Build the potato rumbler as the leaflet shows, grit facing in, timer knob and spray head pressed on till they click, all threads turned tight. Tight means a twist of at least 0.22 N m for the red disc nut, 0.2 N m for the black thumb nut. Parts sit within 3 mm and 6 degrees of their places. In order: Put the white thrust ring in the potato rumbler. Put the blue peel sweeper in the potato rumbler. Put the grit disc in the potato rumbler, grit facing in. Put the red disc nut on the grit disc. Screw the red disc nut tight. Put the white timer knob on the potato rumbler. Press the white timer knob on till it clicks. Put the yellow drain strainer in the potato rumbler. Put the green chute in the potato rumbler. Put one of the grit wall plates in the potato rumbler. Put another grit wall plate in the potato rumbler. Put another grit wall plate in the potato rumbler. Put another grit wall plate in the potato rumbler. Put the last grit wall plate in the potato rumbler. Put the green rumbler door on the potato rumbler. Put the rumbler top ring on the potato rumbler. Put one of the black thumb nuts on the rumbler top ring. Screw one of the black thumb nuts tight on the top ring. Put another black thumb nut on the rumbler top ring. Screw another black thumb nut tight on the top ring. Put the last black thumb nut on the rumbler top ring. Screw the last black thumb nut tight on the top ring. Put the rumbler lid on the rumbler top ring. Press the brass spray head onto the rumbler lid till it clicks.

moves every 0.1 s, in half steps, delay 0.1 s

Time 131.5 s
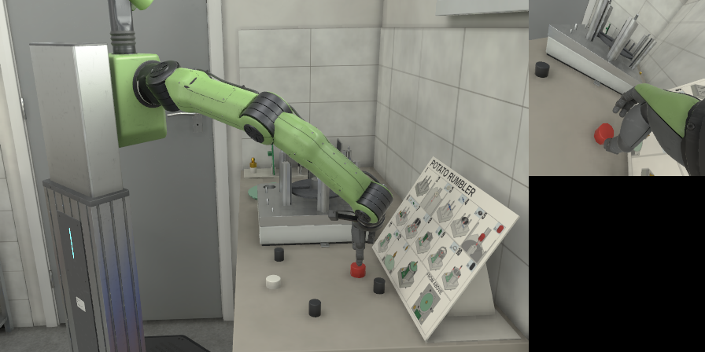C517 R556634520502599512516487598052t515513624i524580625m506580625r490540566e500546503

R496534498500520500500
R498540500500526500500
R500536500500526500500
R500528500500520500500
R500514500
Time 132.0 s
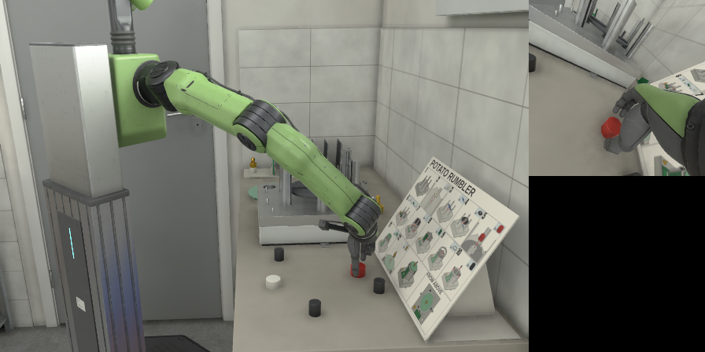C517 R555643519504599512534488593052t515513624i524580625m506580625r490540566e495551500

hold
hold
Rt500505500i500495500m500496500
hold
Ri500495500m500496500
Rt499504500i500495500m500496500
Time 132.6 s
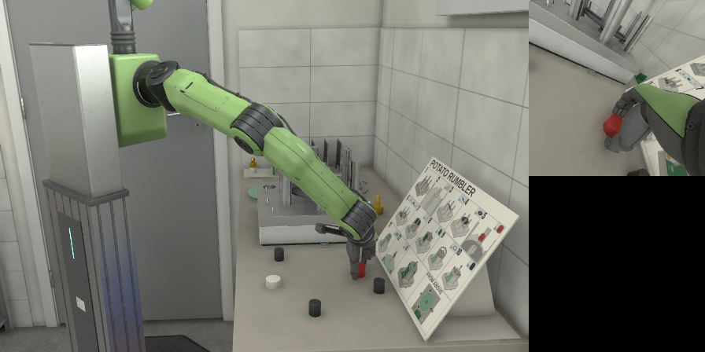C517 R555644519504599512537488592046t516516624i524576625m506577625r490540566e495551500

Rt499504500i500495500m500496500
Ri500495500m501496500
Rt500504500i500495500m501496500
Rt500504500i500495500m500496500
Rt500499500i499500500m500496500
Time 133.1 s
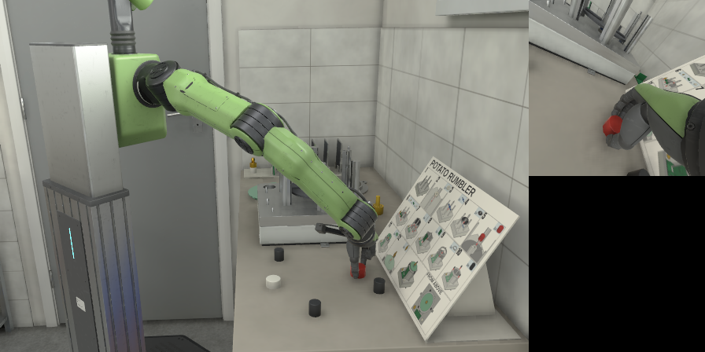C517 R555644519504599512537488592034t515521624i524569625m507571625r490540566e495551500

Rm500496501
Rt501510498i499495499m500497499r500500499
Rt502521496i499490498m500494498r500500497
Rt501517497i499492499m500496498
Rt501517496i499491498m499494498r500500497
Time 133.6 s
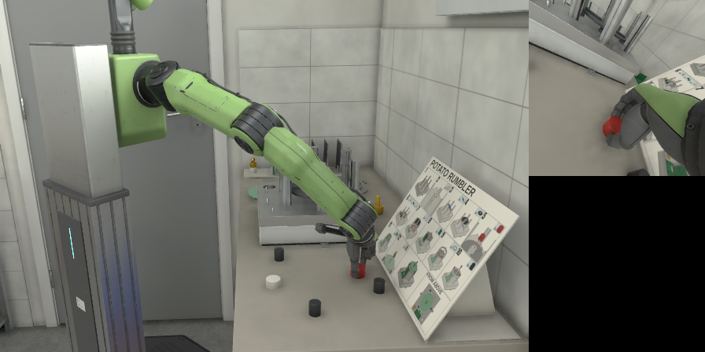C517 R555644519504599512537488592031t515523624i524568626m507569625r490540564e495551500

Rt501517496i499490497m499493497r500500497
hold
Rt502518495i499490497m500492497r500500497
Rr500501497
hold
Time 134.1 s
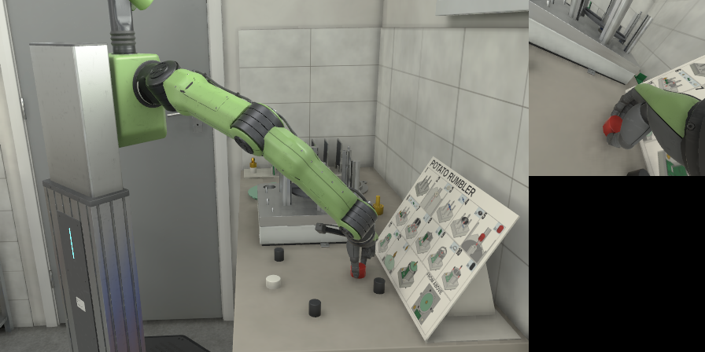C517 R555644519504599512537488592031t514523624i524568625m506569625r490540560e495551500

R500496500500496500500t503520495i498489497r500501498
R500486500500490500500m500492497r500501498
R502472500500482500500t503521495
R502460500500474500500t502521494i499488497m500491497r500501499
R500458500500472500500t502522494r500501499
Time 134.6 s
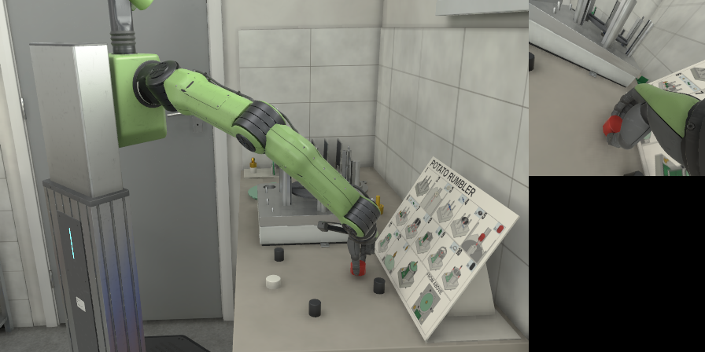C517 R555641519504599512530487594031t515523624i523568625m506569625r490542557e496550501

R500466500500478500500
R500478502500486500500t502523494
hold
Rt503524493i498487496m499490496
hold
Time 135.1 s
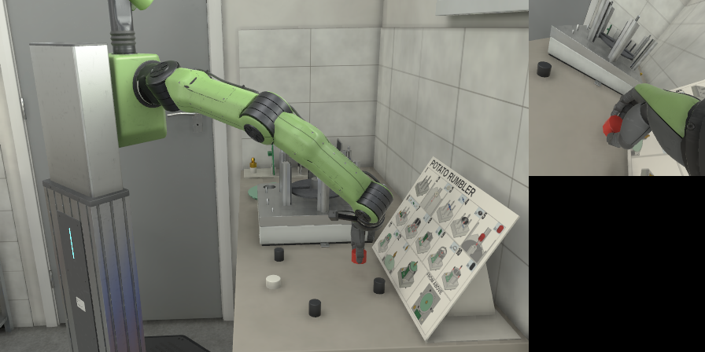C517 R556634519502599512514487598030t515523624i524568625m507569625r490543556e500546503

hold
R498496500t503525493
R500488500
R500476500e500478500
R500464500e500466500
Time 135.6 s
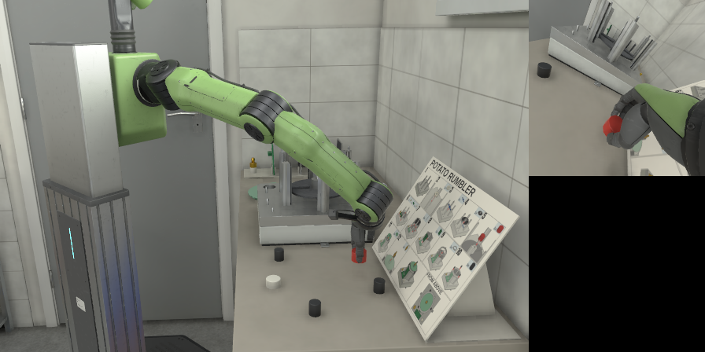C517 R555633519502599512514487598030t515523624i524567625m506569624r490543556e500545503

R498454500e502456502
R498446500e502452502
R498442502e502450502
R498446502e502452502
R496448502e502452502
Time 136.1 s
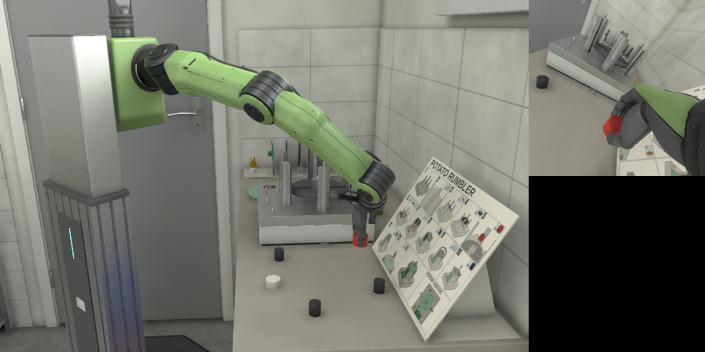C517 R556621519501599513514487598030t515523624i524567625m506569624r490543556e500534503

R496450500e500454500
R496452500e500454500
R498452500e500454500
R498452502e500454500
R498450502e502454502
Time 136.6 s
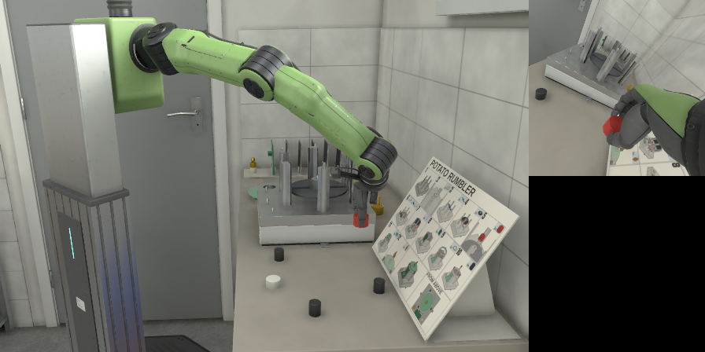C517 R556607519501599513514487598030t515523624i524567625m506569624r490543556e500519503

R496448502e502452502
R496450502e500454500
R496452500e500454500
R498454500e500454500
R498458500e500454500
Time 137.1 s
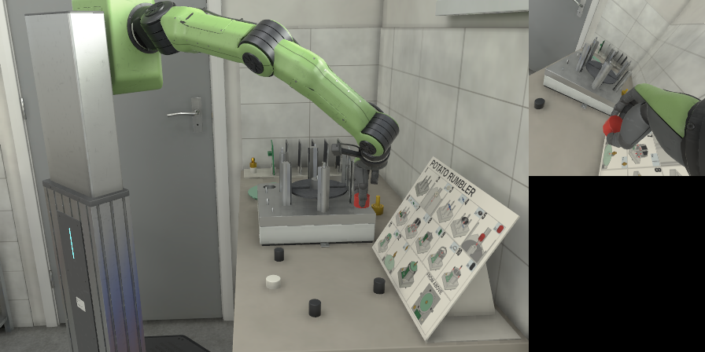C517 R556596519501599513514487598030t515523624i524567625m506569624r490543556e500509503

R498470502e498462498
R498482502e500478500
hold
hold
hold
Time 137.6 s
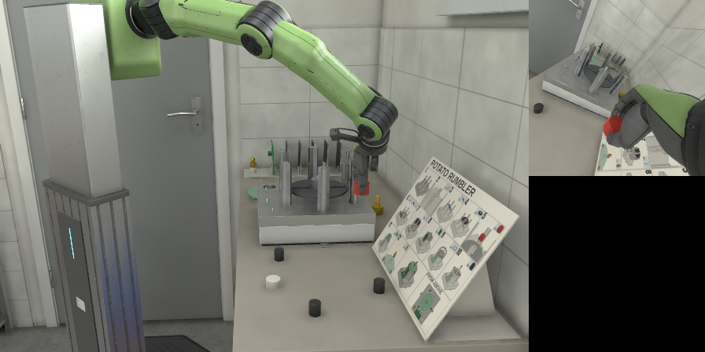C517 R555589519502599512514488598030t515523624i524567625m506569624r490543556e500501503

hold
hold
B500500504
B500500517
B500500536
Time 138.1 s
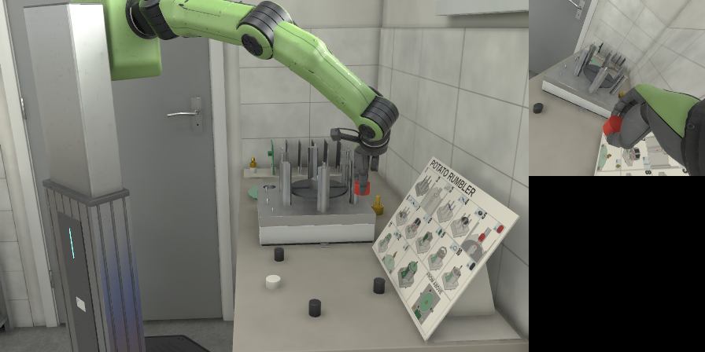C517 R556589522502599513513487598030t515523624i524567625m506569624r490543556e501501505

R502500504i498486496m500491497 B500500552
R502500508 B500500559
R500498506 B500500557
B500500545
R498498496 B500500526
